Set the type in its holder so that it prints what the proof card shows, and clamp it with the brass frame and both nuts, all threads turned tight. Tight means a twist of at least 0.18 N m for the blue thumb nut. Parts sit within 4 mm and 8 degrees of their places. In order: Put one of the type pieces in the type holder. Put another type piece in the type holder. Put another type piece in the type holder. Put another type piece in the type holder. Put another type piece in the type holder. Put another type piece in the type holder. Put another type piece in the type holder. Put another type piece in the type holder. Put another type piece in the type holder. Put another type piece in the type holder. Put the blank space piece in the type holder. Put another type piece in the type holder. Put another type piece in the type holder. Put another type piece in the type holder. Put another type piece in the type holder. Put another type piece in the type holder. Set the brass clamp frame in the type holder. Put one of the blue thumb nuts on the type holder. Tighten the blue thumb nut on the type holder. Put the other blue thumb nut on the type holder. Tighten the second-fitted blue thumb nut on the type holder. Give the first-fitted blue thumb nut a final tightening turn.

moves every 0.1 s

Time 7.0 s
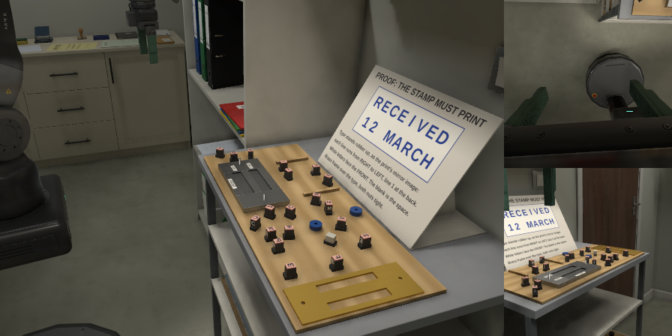C528 R431573550500600500541500409110e376483483

R500499499
B501497500
B505489500
R500500498 B509477500
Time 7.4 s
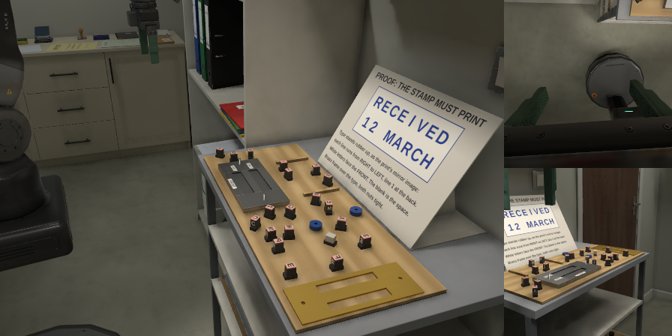C528 R432572549500600500541500409110e377483481

B514465499
B518456499
B521449499
B523443499
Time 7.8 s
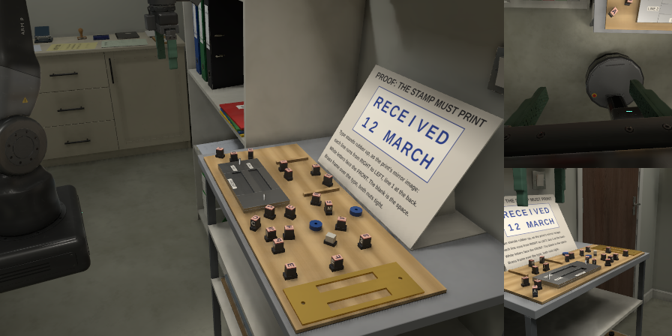C528 R448573533500600500541500409110e391483468

B524439499
B525438499
B525440498
B523443498
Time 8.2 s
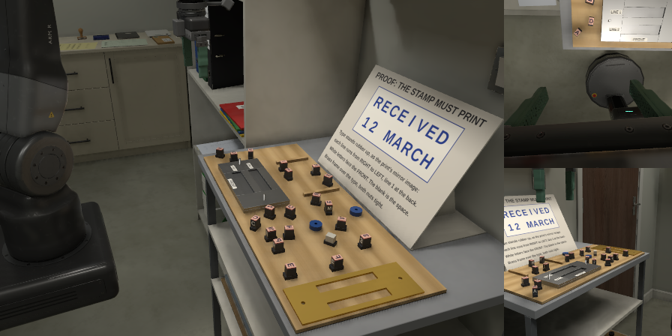C528 R469573514500600500540500409110e411483449

B520449499
B517457500
B514467499
B510477499
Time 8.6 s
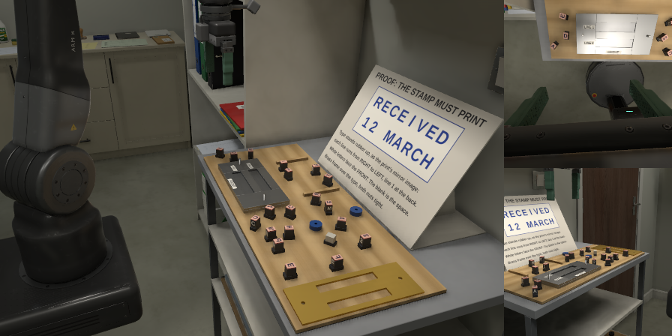C528 R483573500500600500540500408110e426483434

B505489500
hold
hold
hold
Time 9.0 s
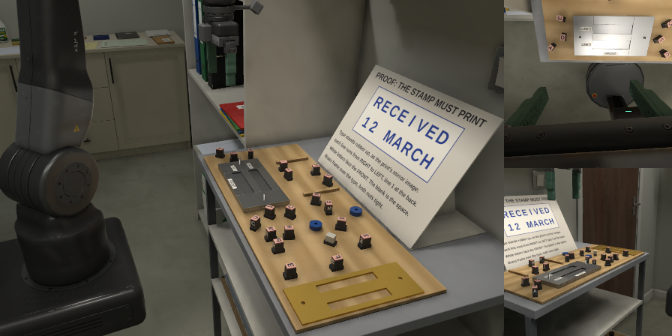C528 R483573500500600500540500408110e428483432

hold
R508507499500495500460
R517515500500489500460
R528524501500483500460
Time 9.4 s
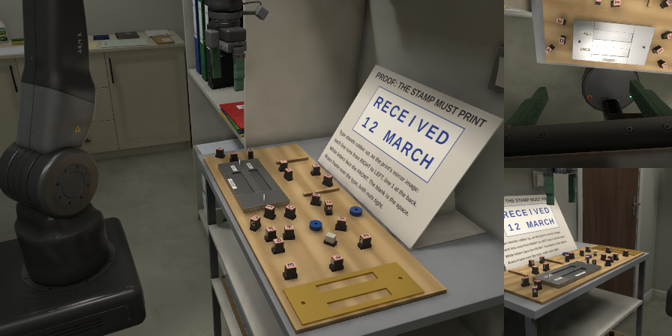C528 R488577500500600500550500413110e430484435

R535530501500478500500
R540536501500474500460
R542537501501473500460
R543538501501473499460
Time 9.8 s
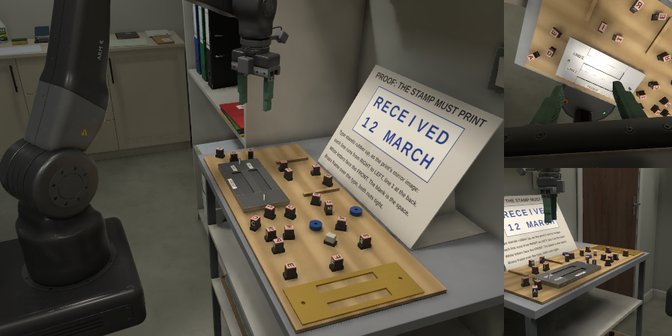C528 R505592501499600500578501438054e442490446

R543538501500473499500
R543538501500472499500
R543538501501472499500
R542538501501473499500
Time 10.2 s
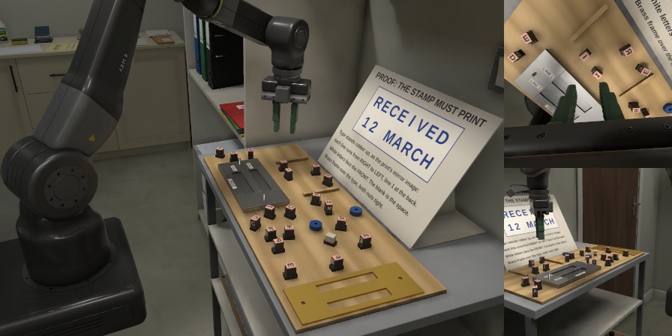C528 R524609502499600500597501474030e457500456

R541538501500473499500
R539536501500475499500
R534533501500478500500
R525525500501483500500
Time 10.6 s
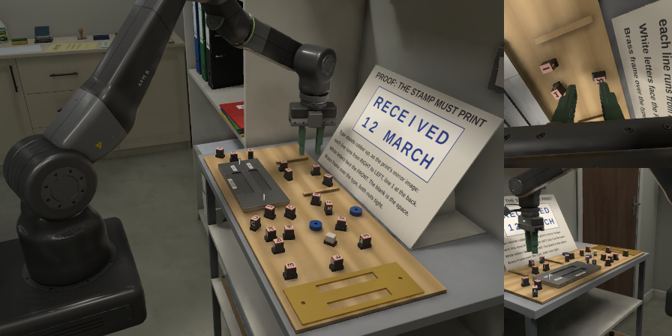C528 R540624502499600500600501509030e472513463

R516516500501489499500
R507506499500495499500
hold
R499500499
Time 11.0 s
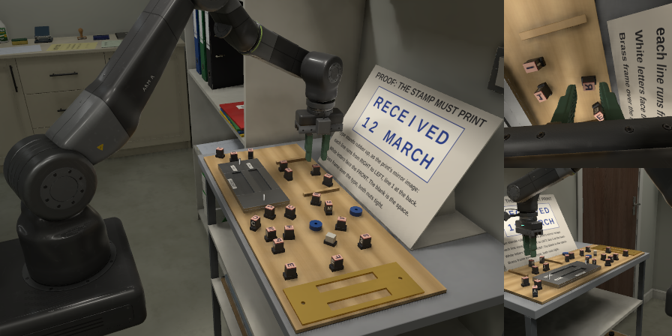C528 R543627502500600500599501516030e476517464

hold
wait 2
R499498499
hold
hold
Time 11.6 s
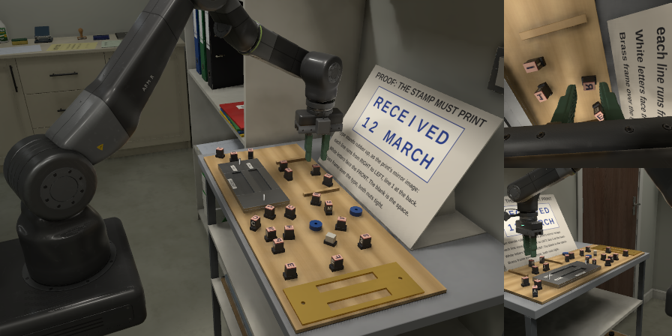C528 R543627502500600500599500516030e476516464

hold
R500509500
R500517501
R500518501
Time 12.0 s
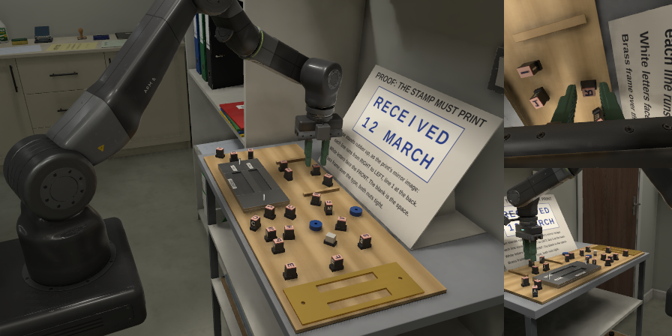C528 R543632503499600500599501516030e477519465

R499513500501499499500
R499507499
R499501498500500500500
R500499499
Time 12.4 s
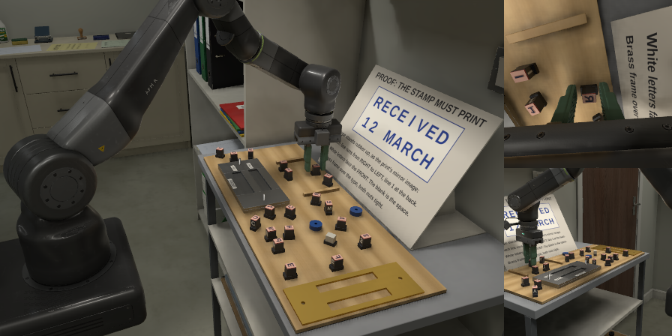C528 R543634503500600500599500516030e478520466

hold
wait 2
R499498499500500500483
hold
hold
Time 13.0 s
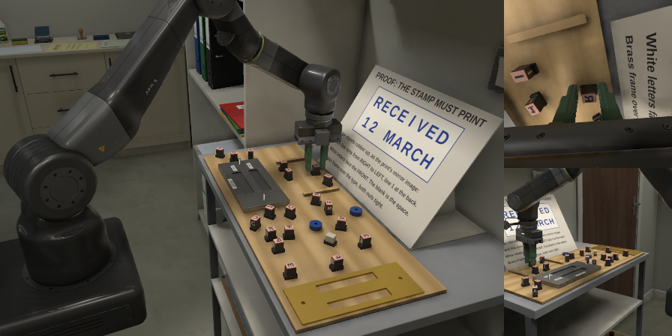C528 R543634503500600500599500516017e478520466

hold
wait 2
R500496499
R500489499
R498481498
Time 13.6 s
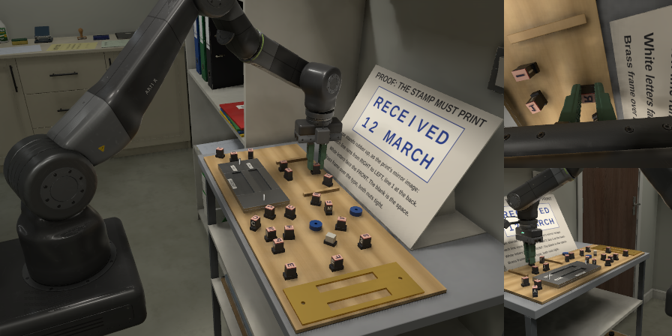C528 R543633503500600500599500516017e477519466

R496476497
R490476493500499500500
R482480487500497500500
R473486480500496500500
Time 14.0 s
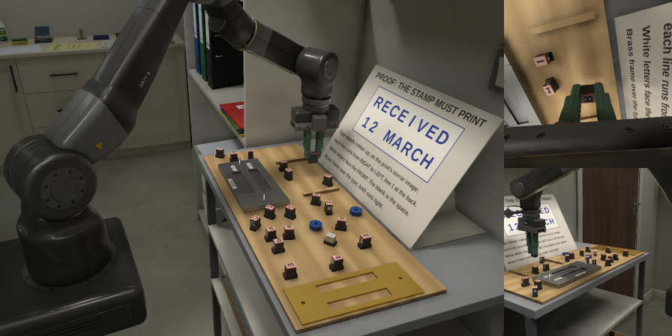C528 R539623500500600500598500518017e472512462

R464493473500496500500
R459498470500495500500
R457500469500495500500
R459501470500495501500
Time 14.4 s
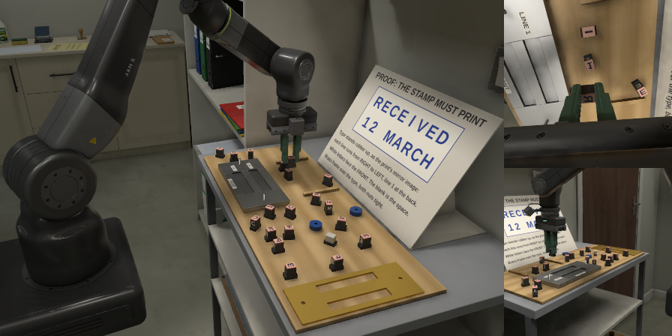C528 R523622488501600500597499525017e462501454

R462502472500495501500
R469503478500496500500
R478503485500497500500
R488502491
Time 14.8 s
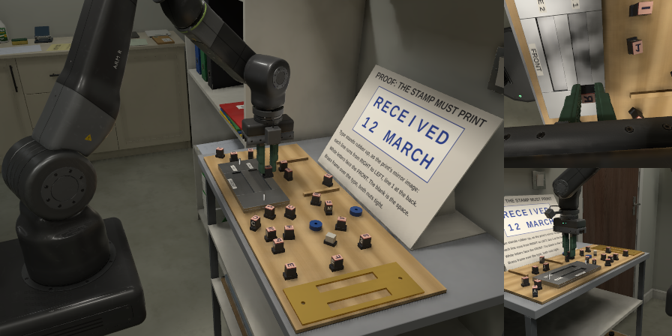C528 R509623479500600501595500531017e455496449

R495500496
hold
hold
R501507499499500504500
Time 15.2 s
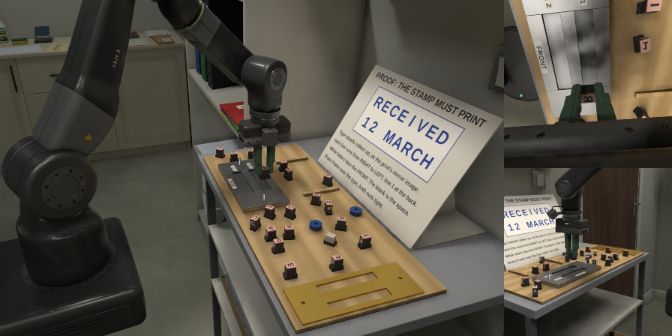C528 R508624478500600501595500531017e455495449

R502513499497500507500
R502514499497500508500
R501511499498500507500
R500508498499499505500
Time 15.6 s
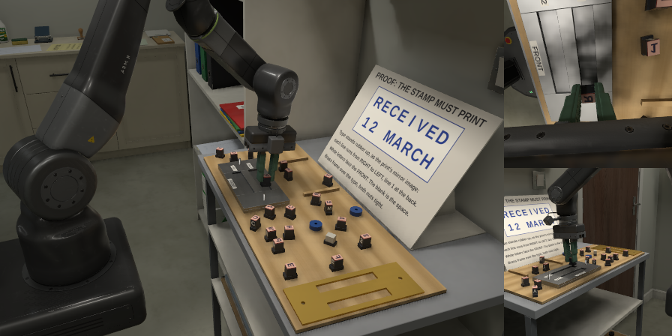C528 R509629478489599497595511531017e462500453

R500505498
R501502499500500500500
R501500500500501499500
R500500500501500496500
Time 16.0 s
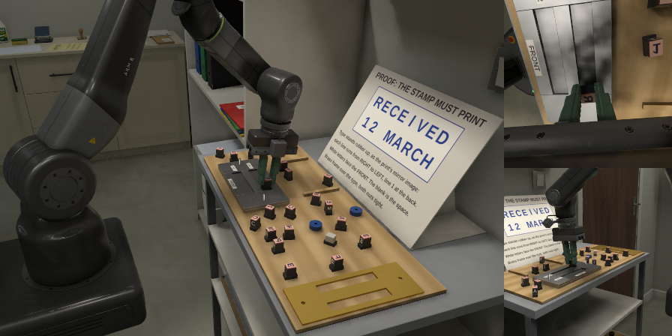C528 R510631478488599496594513531017e463502453

R499501499503500492500
R499503498503500491500
R499503497502500493500
R499502498501500496500
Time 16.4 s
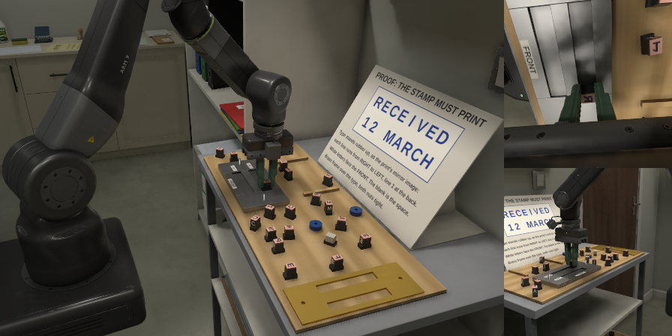C528 R510632478498600500595502531017e460500453

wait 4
R500500499500500500513
hold
hold
R499500499
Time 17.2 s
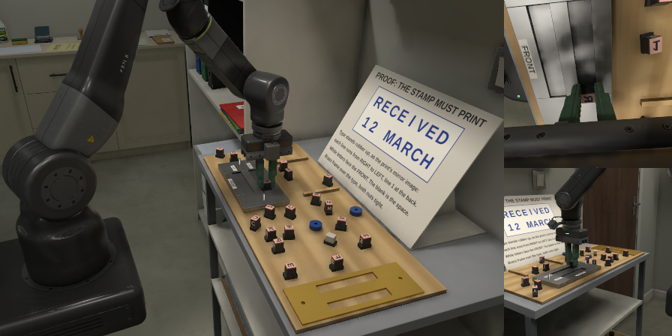C528 R510632477500600500595500531017e460499452

hold
hold
R499495499
R499488499
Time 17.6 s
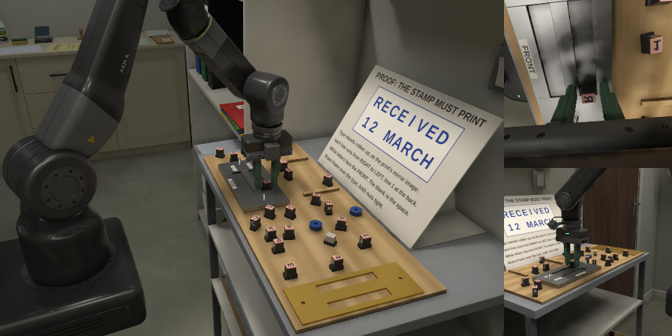C528 R509632477500600500595500531030e460499452

R501483500501501500500
R503483500500503500500
R510488502500508500500
R519494505500516500500
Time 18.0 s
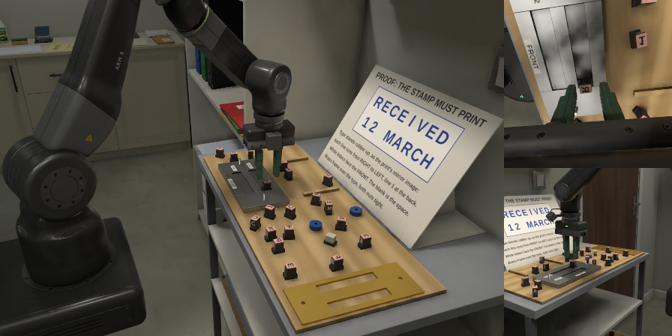C528 R511625478500600500597500526030e458497450

R531499508500525500500
R542500511500533500500
R548500513500538500500
R549500513500540500500
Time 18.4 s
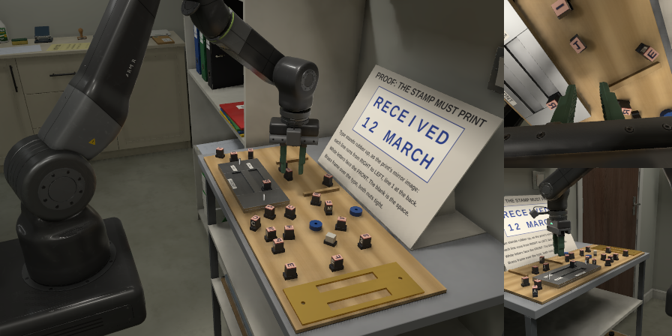C528 R528625483499600500598501481030e467503453

R546501513500538499500
R542502512500535499500
R534503509500528499500
R524503506500520500500
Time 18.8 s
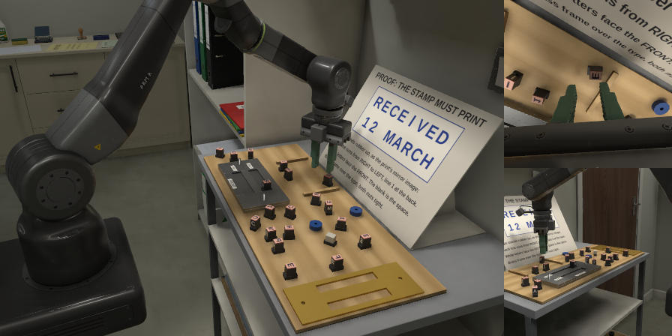C528 R546626488500600500576500435030e478513457

R513502503500511500500
hold
R500499499501501499500
R499499499
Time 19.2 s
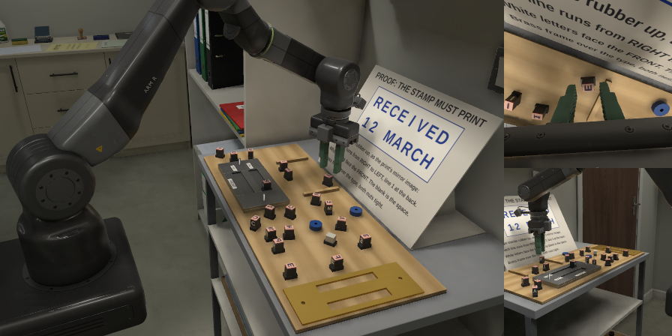C528 R550627489500600500569500428030e480515457

hold
R499504500
R499513500
R500518500
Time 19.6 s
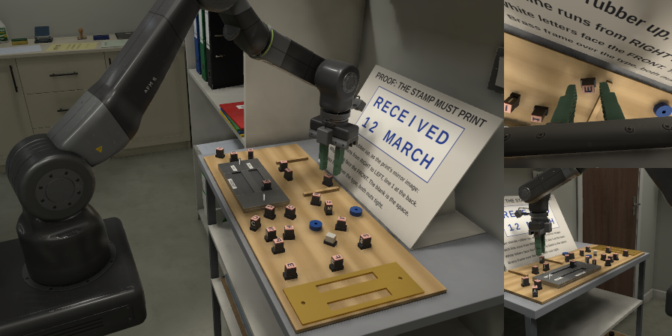C528 R550629489500600500569500428030e481516458

R500516500
R499509499
R499503499
hold
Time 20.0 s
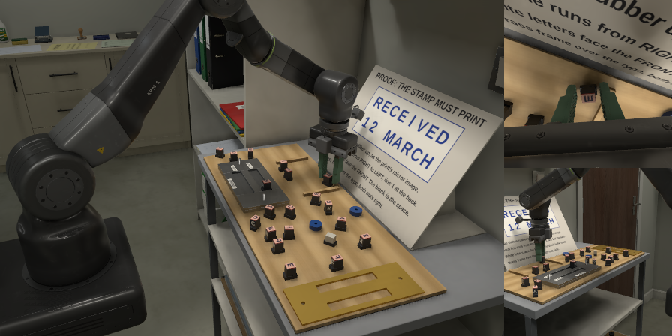C528 R550634489500600500569500428030e482519459

hold
R499499499500500500482
hold
hold
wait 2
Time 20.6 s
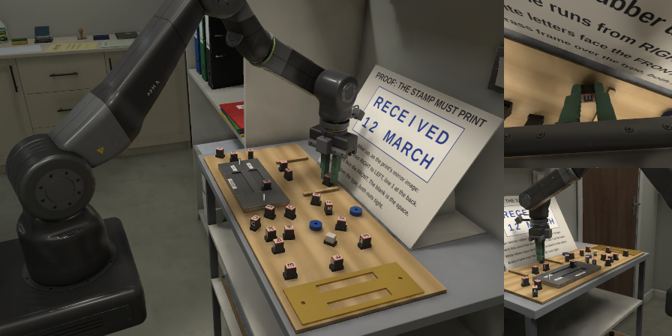C528 R550634489500600500569500428017e482519459

hold
R500496500
R500489500
R498481499500499500500
R495476498500497500500
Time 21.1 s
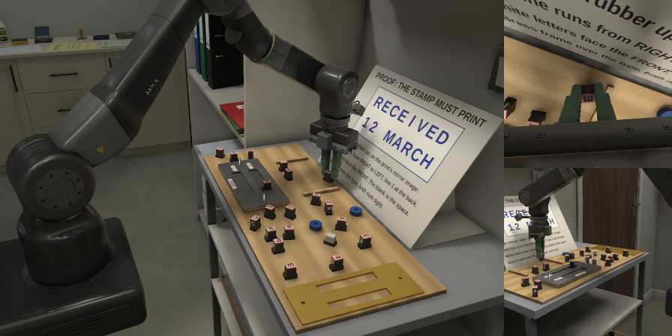C528 R550630489500600500570500428017e481517458

R488476497500492500500
R478480496500484500500
R466487495500475500500
R456493493500467500500
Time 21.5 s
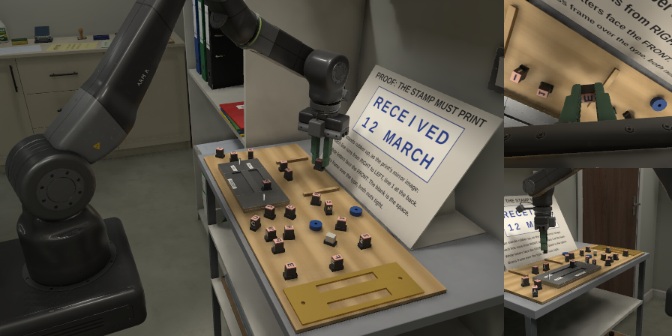C528 R541622487500600500584500446017e473509455

R449498491500462500500
R447500490500460500500
R449501491499462500500
R454501492499465501500
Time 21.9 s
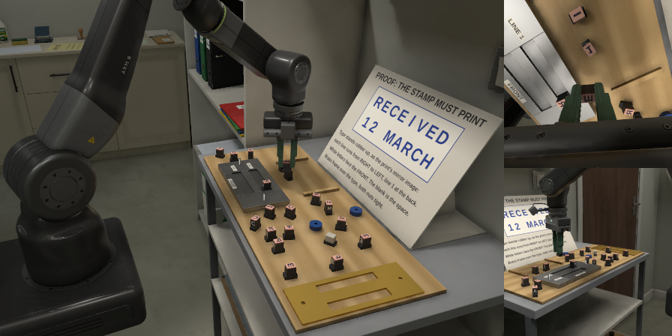C528 R520622484501600500600499499017e460499452

R463502494500472501500
R474502495500481501500
R485502497500489500500
hold
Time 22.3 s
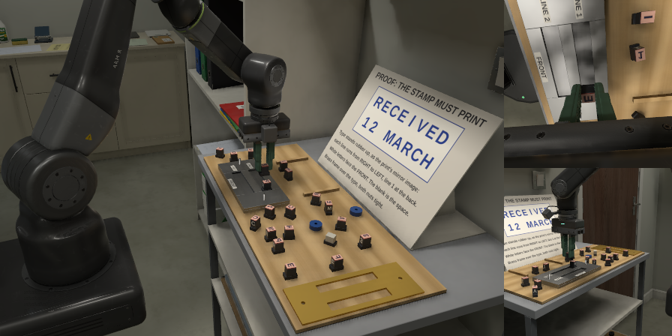C528 R508623482500600500595500530017e454496450

R499499499
hold
hold
R500507498499500504500
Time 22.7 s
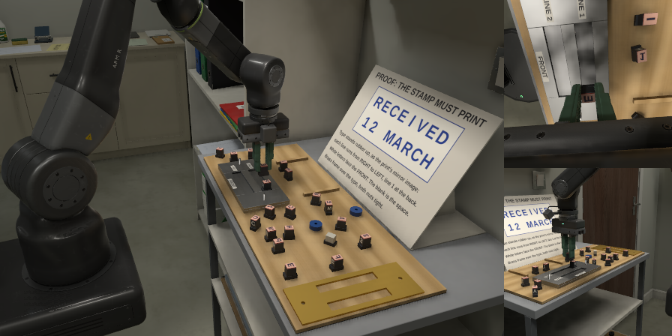C528 R508623482500600500595500531017e454496450

R500513498498500508500
R501515498498500509500
R501511498498500507500
R500507498499500504500
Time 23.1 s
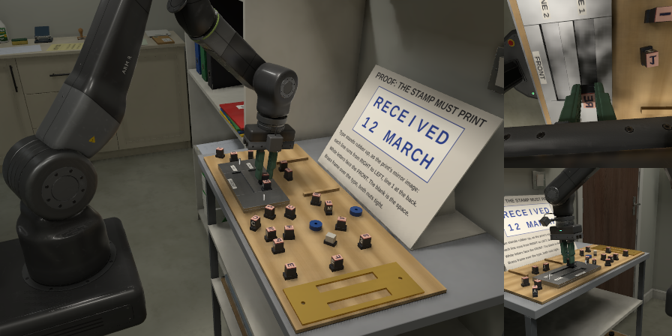C528 R508629481488599497594512530017e461501454

R500505498
R501503499
hold
R501500499501500496500
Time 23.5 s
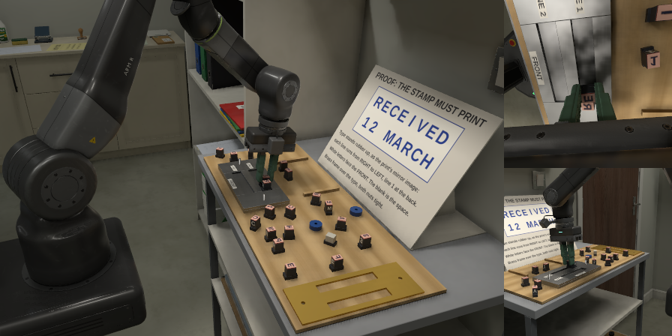C528 R509631481488599497594513530017e463502455

R500501498502500492500
R499502498503500491500
R499503498502500492500
R499502498
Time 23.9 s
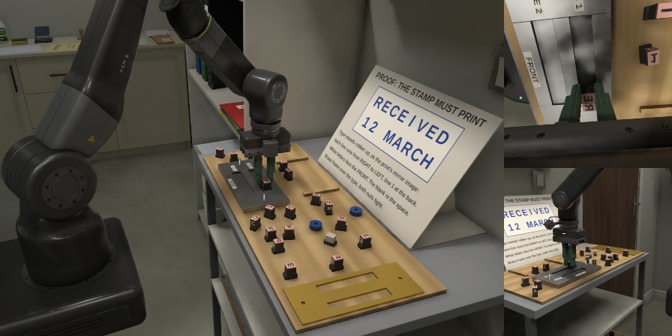C528 R508632481500600500595500531017e459500454

hold
R499500499501500500500
hold
hold
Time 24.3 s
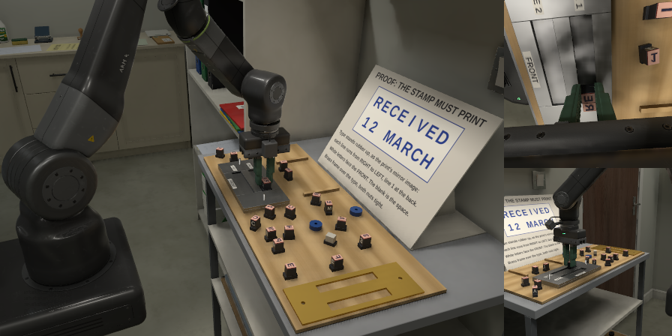C528 R508632481500600501595500531017e459499454

hold
R500500499500500500513
hold
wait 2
R499495499
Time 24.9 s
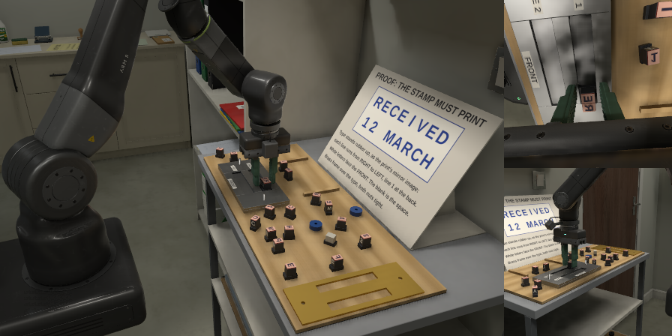C528 R509632481500600500595500531030e459500454

R499488499
R500483498500501500500
R501484496500503500500
R504488490500510500500
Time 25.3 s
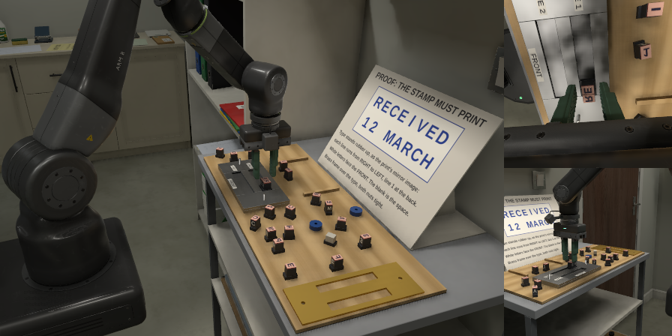C528 R509626480500600501596500529030e457497451

R508494480500520500500
R515498469500530500500
R520500459500540500500
R521501456500544500500
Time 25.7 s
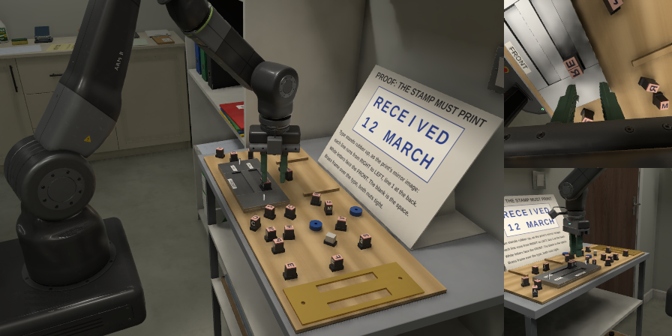C528 R515625468500600501599500487030e459496445

R520502458499542500500
R516503466499534500500
R511504476499524500500
R505503486500514500500
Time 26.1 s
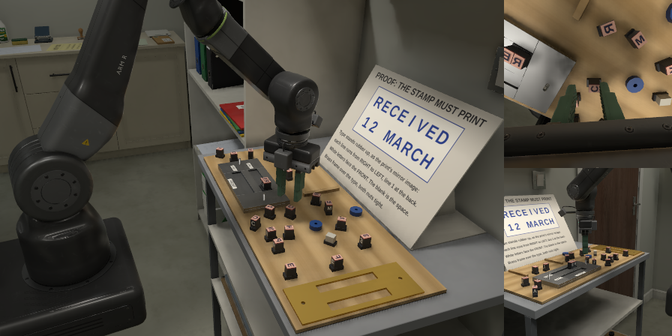C528 R522627454500600500580500440030e465497439

hold
hold
R499499500
hold
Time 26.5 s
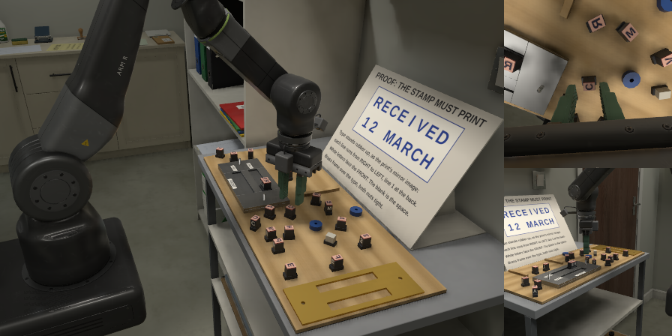C528 R523627452500600500577501437030e465497439

R500504500500501500500
R501513500499502500500
R501518500
R500516500500501499500
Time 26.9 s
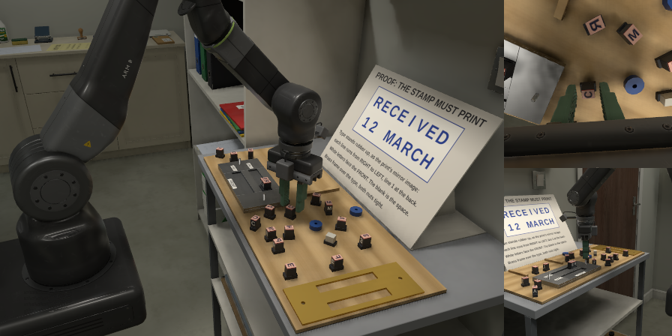C528 R523633453499600499576500435030e469499441

R499510499
hold
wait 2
R499499500500500500482
hold
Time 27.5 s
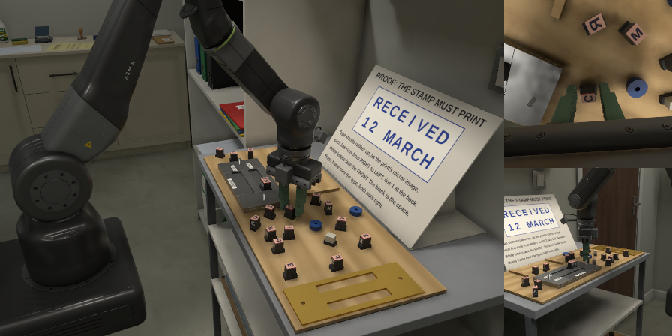C528 R523634453500600500576500435030e470500441

hold
hold
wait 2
R499496499
R499489499
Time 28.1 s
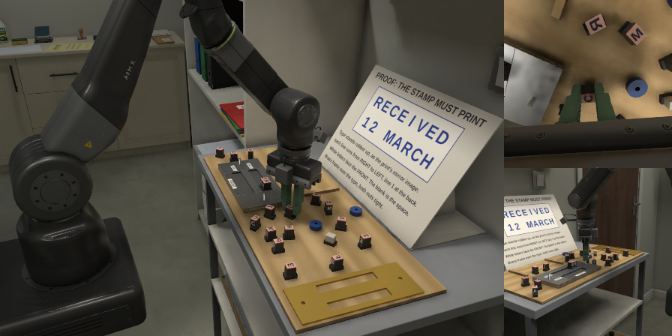C528 R523634453500600500576500435017e470500441

R499481501500499500500
R497476504500496500500
R493477512500489500500
R488480522500480500500
